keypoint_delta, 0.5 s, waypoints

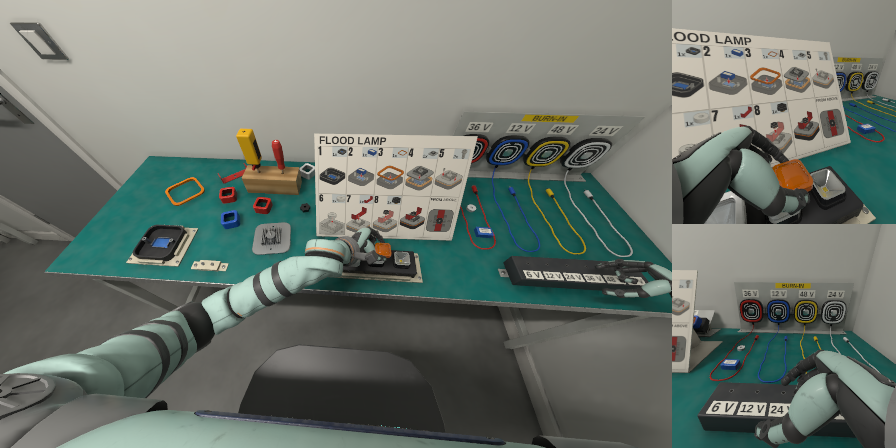R 607 486 202, -64 72 26, 38 0 93, 34, tips 13 7 104, 12 70 105, 5 37 62. L 114 503 290, 71 70 -5, -7 0 -100, 23, tips 14 -15 104, 12 -63 105, 5 -38 53. Base. Camera 597, -1 80 59, 100 1 0

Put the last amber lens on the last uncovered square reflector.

R500500500t500500500i500500500m500500499 L527505498499502516497502486t500494499i501507499m500500501 B500500500
